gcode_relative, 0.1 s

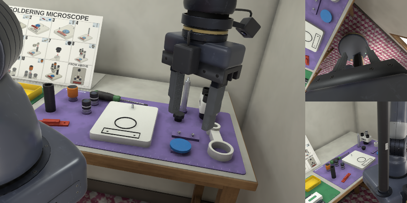R 278 -208 996, 0 -1 -100, -23 -97 1, 59. Base. Camera -58 -331 1177, 78 46 -43, 54 -84 9

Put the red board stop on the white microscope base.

G91 G1 X2.5 Y26.2 Z-9.9 A0.1 B0.1 C-2.1 S39.6
